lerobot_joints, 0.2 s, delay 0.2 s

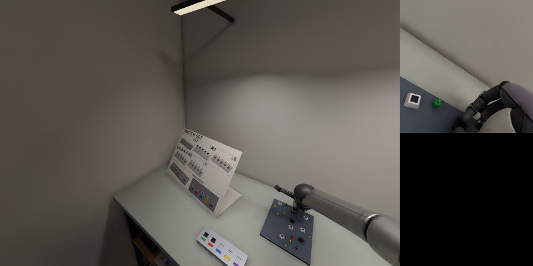R joints 114 43 37 66 -96 -46 83, 644 -375 15, 11 10 -99, 63 -77 -1, 4, tips 15 26 90, 15 48 92, 5 37 58, -8 34 52. Torso joints 711. Base. Camera 144 5 563, 93 7 -36, 7 -100 0
{"j1.pos": 113.8, "j2.pos": 43.0, "j3.pos": 37.1, "j4.pos": 65.9, "j5.pos": -95.6, "j6.pos": -46.4, "j7.pos": 83.4, "grip.pos": 5, "thumb_x.pos": 14.6, "thumb_y.pos": 25.5, "thumb_z.pos": 90.5, "index_x.pos": 15.2, "index_y.pos": 48.2, "index_z.pos": 92.2, "middle_x.pos": 5.5, "middle_y.pos": 36.6, "middle_z.pos": 58.3, "ring_x.pos": -8.5, "ring_y.pos": 34.0, "ring_z.pos": 52.3, "t1.pos": 710.6, "forward.pos": 0.0, "left.pos": 0.0, "turn_left.pos": 0.0}

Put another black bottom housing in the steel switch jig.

{"j1.pos": 123.0, "j2.pos": 45.0, "j3.pos": 36.6, "j4.pos": 82.5, "j5.pos": -102.6, "j6.pos": -53.5, "j7.pos": 93.9, "grip.pos": 1, "thumb_x.pos": 14.6, "thumb_y.pos": 27.6, "thumb_z.pos": 89.5, "index_x.pos": 15.4, "index_y.pos": 45.8, "index_z.pos": 90.5, "middle_x.pos": 5.4, "middle_y.pos": 36.5, "middle_z.pos": 58.8, "ring_x.pos": -8.5, "ring_y.pos": 34.0, "ring_z.pos": 53.0, "t1.pos": 710.9, "forward.pos": 0.0, "left.pos": 0.2, "turn_left.pos": 0.0}
